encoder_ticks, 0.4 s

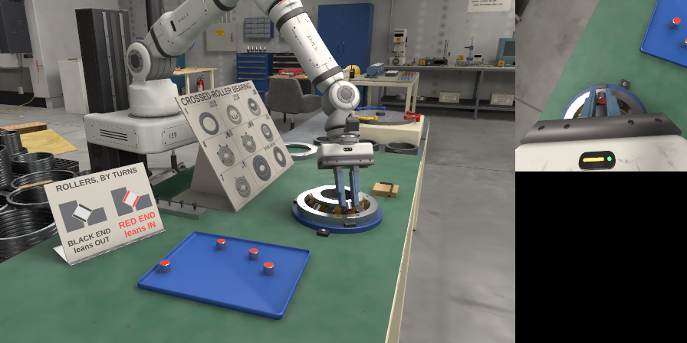R joints 0 54 89 -51 28 93, 726 -81 63, 29 -36 -89, -76 -65 1, 17. Torso joints 603. Base. Camera 1012 -834 389, -54 78 -31, 83 56 -1
2049,2668,3056,1473,2363,3109,17,603,0,0,2048

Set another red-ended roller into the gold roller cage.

2046,2677,3057,1458,2357,3130,32,603,0,0,2048
